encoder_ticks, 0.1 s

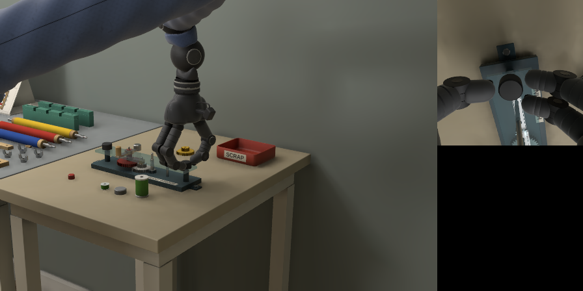R joints 122 40 -123 113 -71 19 -16, 711 -238 50, -1 1 -100, -100 9 1, 29, tips 0 -27 158, 15 24 160, -15 24 160. Torso joints 548. Base. Camera -244 -1187 506, 72 64 -29, 67 -74 2
3440,2502,654,3331,1242,2259,1870,29,0,-27,158,15,24,160,-15,24,160,548,0,0,2048

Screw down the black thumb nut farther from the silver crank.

3453,2497,638,3334,1255,2260,1715,25,0,-25,158,15,22,159,-15,23,160,547,0,0,2048
